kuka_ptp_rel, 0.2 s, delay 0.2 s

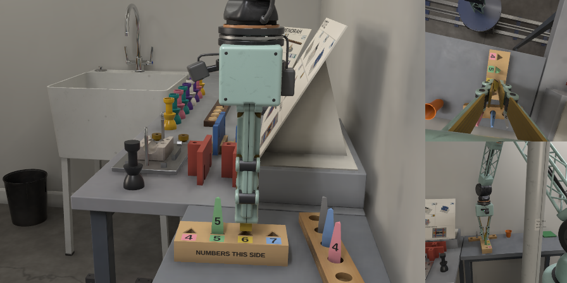R joints -29 37 117 0 26 25, 622 320 80, 0 0 -100, -7 100 0, 14. Torso joints 164. Camera 664 -353 375, -13 95 -28, 99 14 1

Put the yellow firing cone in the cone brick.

PTP_REL {A1 0.00, A2 0.27, A3 0.05, A4 0.00, A5 -0.32, A6 0.00}
GRIP(0.3)
